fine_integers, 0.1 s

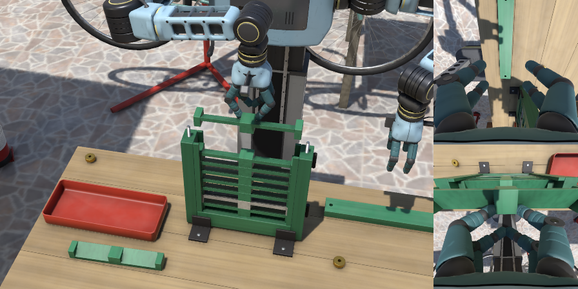R 412 7 1142, 0 0 -100, -1 -100 0, 25, tips 19 -20 130, 19 21 131, -19 5 126, -19 -5 126. L 346 357 992, 0 0 -100, 100 -1 0, 57, tips 19 36 131, 19 -37 131, -19 -36 131, -19 36 131. Base. Camera 1393 150 1987, -70 -16 -69, -21 98 -2
41231,749,114171,-31406,98,53,2524,1895,-2022,13024,1857,2123,13081,-1857,519,12586,-1857,-524,12563,34588,35672,99246,22277,22146,13,5664,1897,3628,13069,1857,-3656,13120,-1857,-3645,13102,-1857,3643,13094,0,0,0

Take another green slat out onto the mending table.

40712,-891,114219,-31407,99,43,1084,1887,319,12051,1857,-1477,11182,-1857,-1224,11554,-1857,1207,11535,34621,35664,100560,22469,21950,-11,4999,1897,3128,13069,1857,-3156,13120,-1857,-3145,13102,-1857,3143,13095,-3,3,1
